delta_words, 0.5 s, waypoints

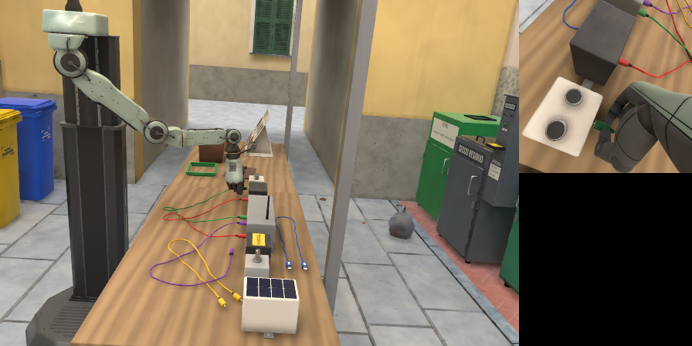R -39 661 1866, 21 85 49, -8 51 -86, 0, tips 23 41 128, 24 68 131, 8 54 76, -14 52 67. Base. Camera 697, 2 29 96, 100 -7 0

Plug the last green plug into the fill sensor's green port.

R right 5 tipaway 0 close 1t504526485i505476483m500500500r500501500 B500500500
